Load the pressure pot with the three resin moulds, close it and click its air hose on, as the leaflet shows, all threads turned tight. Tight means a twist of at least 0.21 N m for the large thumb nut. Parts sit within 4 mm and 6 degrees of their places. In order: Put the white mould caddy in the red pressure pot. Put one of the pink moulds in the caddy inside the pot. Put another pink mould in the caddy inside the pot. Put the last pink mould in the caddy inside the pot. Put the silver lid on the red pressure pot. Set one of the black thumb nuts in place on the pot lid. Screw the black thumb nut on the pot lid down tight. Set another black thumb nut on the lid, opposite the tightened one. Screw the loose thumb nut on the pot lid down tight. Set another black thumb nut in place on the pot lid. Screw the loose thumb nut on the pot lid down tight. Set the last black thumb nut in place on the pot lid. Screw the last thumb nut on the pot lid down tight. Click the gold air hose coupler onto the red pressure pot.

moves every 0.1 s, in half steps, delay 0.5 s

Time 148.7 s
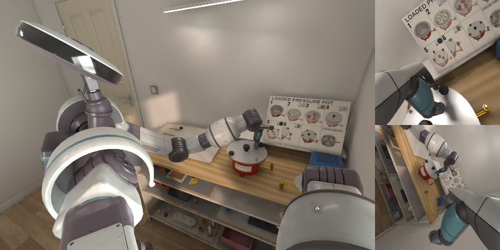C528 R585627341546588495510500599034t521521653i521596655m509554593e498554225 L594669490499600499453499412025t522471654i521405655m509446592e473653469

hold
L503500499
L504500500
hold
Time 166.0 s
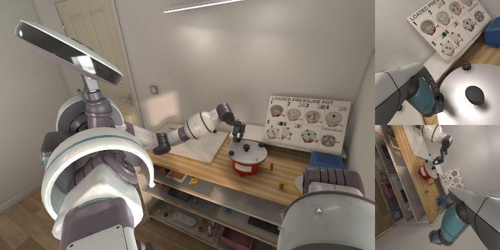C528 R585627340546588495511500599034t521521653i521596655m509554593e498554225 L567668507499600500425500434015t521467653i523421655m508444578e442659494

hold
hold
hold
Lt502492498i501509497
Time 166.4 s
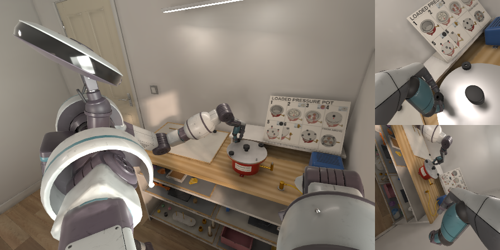C528 R585627340546588495511500599034t521521653i521596655m509554593e498554225 L567668507500600500425500434014t521467653i523420656m508444578e442659494

Lt501496499i501504499
Lt500501500i500499500
hold
Li500499500
Lt500501500i500499500
Lt500502500i499498500
Lt500506500i499493500m500501503
Lt500506500m500501507
Lt500503500i499495499m500500507
Lt500499499i500499499m500500508
Lt500498500m500500507
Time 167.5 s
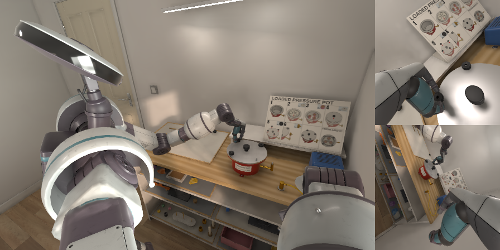C528 R585627340546588495511500599034t521521653i521596655m509554593e498554225 L567668507499600500425500434018t521470654i523418656m508444578e442659494

Lt500498500m500500506
L493502495m500500504
L485504488
L484504475
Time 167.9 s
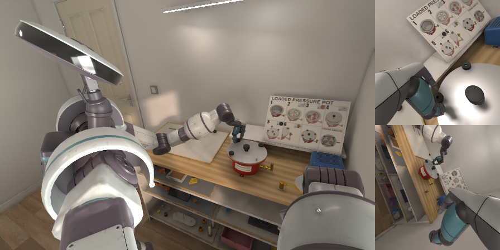C528 R585627340546588495511500599034t521521653i521596655m509554593e498554225 L567668507499600500425500434026t521474654i522412655m509445585e442659494

L491502462m500500501
L496502455i500504500
L491502456i501509500
L483502466i501512499
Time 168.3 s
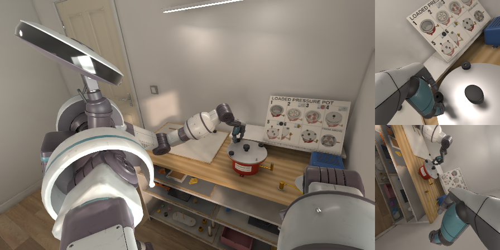C528 R585627340546588495511500599034t521521653i521596655m509554593e498554225 L566668506499600500425500434023t521472653i522412655m509446592e441660494

L476502480500500500500i501513499
L474500496i500509499
L473502509i500500499
L477502521i499496500
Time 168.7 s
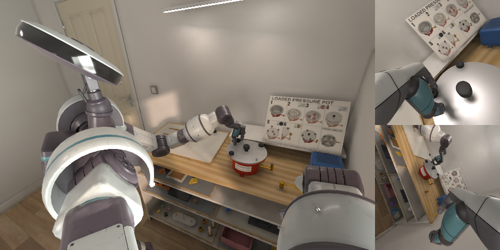C528 R585627340546589495511500599034t521521653i521596655m509554593e498554225 L565668498500600500425500434027t521472653i522404656m509446593e441662492

L482502530
L489502539i498492502
L497502546i498488502
L509504544i497485502
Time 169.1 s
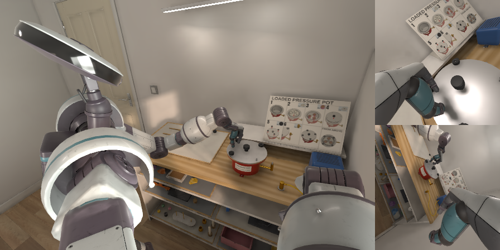C528 R585627340546588495510500599034t521521653i521596655m509554593e498554225 L560669496500600501425501434020t521472653i523417655m509446593e438664491

L518506537i497481503
L528508522i497479503
L535506505i497483502
L532500489i500499500
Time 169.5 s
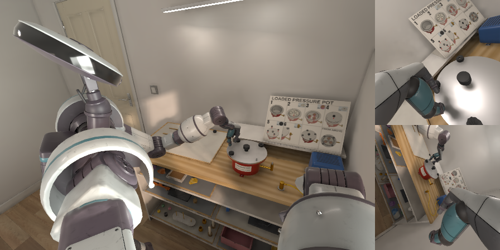C528 R585627340546588495510500599034t521520653i521596655m509554593e498554225 L557668502500600501425501434017t521472653i524424653m509446593e433664494

L523496479i501507499e522492493
L514500469i501509499
L509498465i501507499
L503500458i501509499
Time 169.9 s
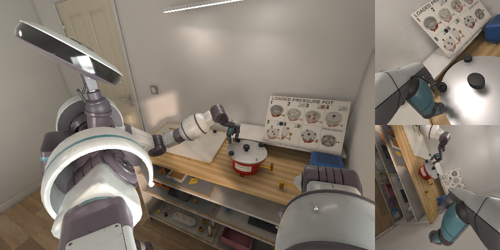C528 R585627341546588495511500599034t521521653i521596655m509554593e498554225 L560669507500600500425500434026t521472653i521405656m509446593e434662495

L494500459i502513499
L483500466i501515498
L474500479i501513498
L472500495i500505499
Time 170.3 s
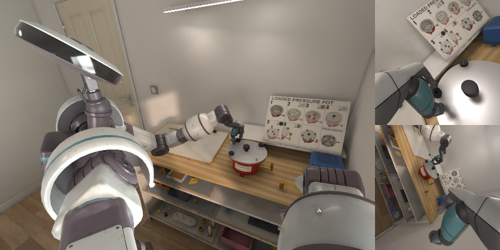C528 R585626341546588495511500599034t521521653i521596655m509554593e498554225 L564669503500600500425500433027t521472653i521404656m509446593e439661494

L472502511i499497501
L479500522i499495501
L484500530i499495501
L489502539i499492501
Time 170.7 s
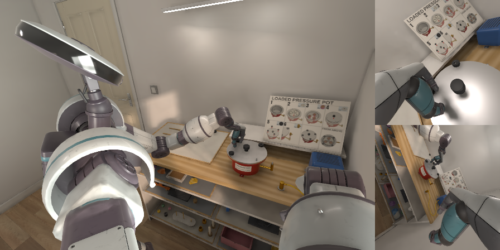C528 R585627340546589495511500599034t521520653i521596655m509554593e498554225 L563669496500600501425501434021t521472653i523416654m509446593e439664491

L495504545i498489502
L506506545i497485502
L517506539i497481503
L527508523i497479503
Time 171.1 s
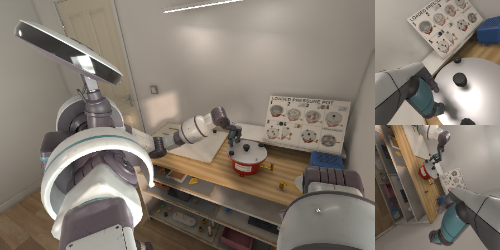C528 R585627340546588495511500599034t521521653i521596655m509554593e498554225 L558669498500600500425500434018t521472653i524421653m509446593e435664493

L535506505i497484501
L532500489i500499500
L523496479i501507499
L514500469i501509499e516498491
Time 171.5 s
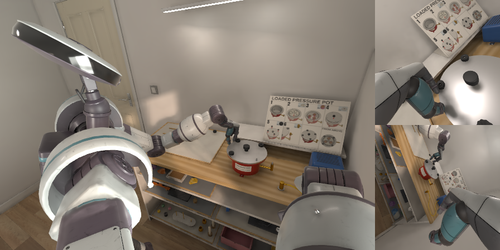C528 R584626341547588495510500599034t521521653i521596655m509554593e498554225 L557668506500600500425501434020t521472653i523417654m509446593e433663495

L510500463i501507499
L503500460i501510499
L494500459i502513499
L483500467i501514499
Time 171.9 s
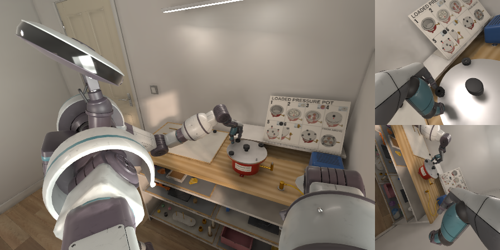C528 R585627340546589495511500599034t521521653i521596655m509554593e498554225 L563669506500600500425500434027t521472653i521404655m509446593e437662494

L474500479i501513499
L479500492i500504500
Li499497500
Li499495500
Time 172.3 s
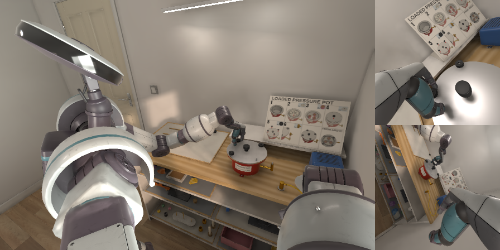C528 R585627341546589495511500599034t521521653i521596655m509554593e498554225 L565669499500600500425500434027t521472653i522404655m509446593e440662492

L503500499
hold
Li499498501
Li500499500
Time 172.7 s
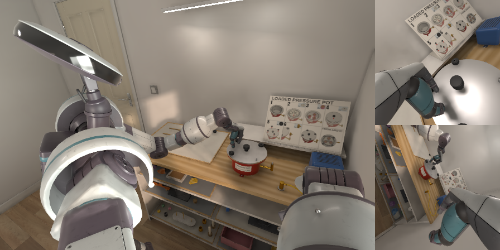C528 R585626340546588495510500599034t521521653i521596655m509554593e498554225 L561669496500600500425501434021t521472653i523416655m509446593e438664491

L497500501
hold
hold
hold
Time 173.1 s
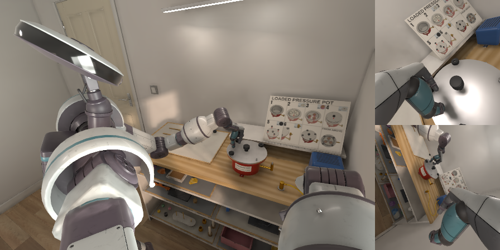C528 R585627340546588495511500599034t521520653i521596655m509554593e498554225 L562669495500600500425500434022t521472653i522412655m509446593e438664491

L489500506
L480500514
L477502525i499499501
L481502538
L489502545i497494501
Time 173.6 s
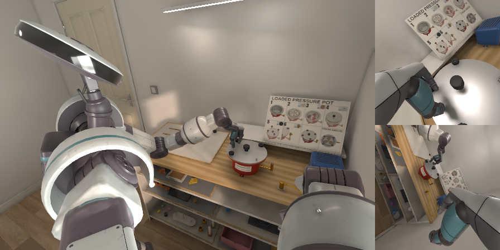C528 R585627340546588495511500599034t521521653i521596655m509554593e498554225 L561669495500600500425500434022t521472653i523413654m509446593e438664491

L497504546i497489502
L509506542i497486502
L521506534i496483502
L530508518i496483502
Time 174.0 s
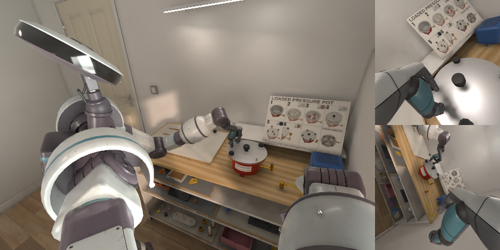C528 R585627340546588495511500599034t521520653i521596655m509554593e498554225 L559669497500600500425500434020t521472653i524417654m509446593e435664492

L531502503i498492500
L527498487i500503499
L520498476i501507499
L514500463
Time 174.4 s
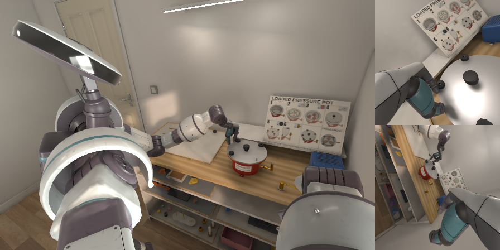C528 R584626341547588495510500599034t521521653i521596655m509554593e498554225 L557668506500600500425500434020t521472653i523417655m509446593e433663496

L509502454i501507500e511504487
L501502449i501511499
L488502453i502514499
L477502465i501515498
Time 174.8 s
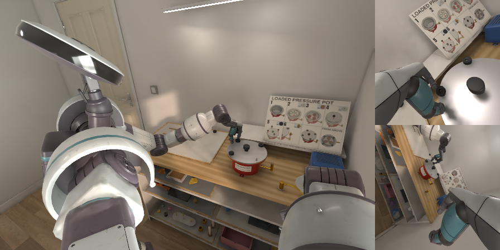C528 R585627340546588495511500599034t521521653i521596655m509554593e498554225 L563669506500600500425500434025t521472653i521407655m509446593e438662494

L472498483
L475500503i499499500
L478502519i499496501
L481502533i499495501
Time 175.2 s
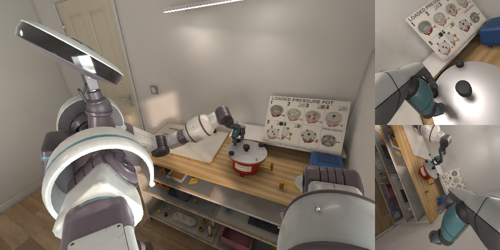C528 R585627341546589495511500599034t521521653i521596655m509554593e498554225 L565669498500600500425501434026t521472653i522406656m509446593e440663491

L485500539
L491500550i499493501
L501504554i498489501
L513506550i497485502
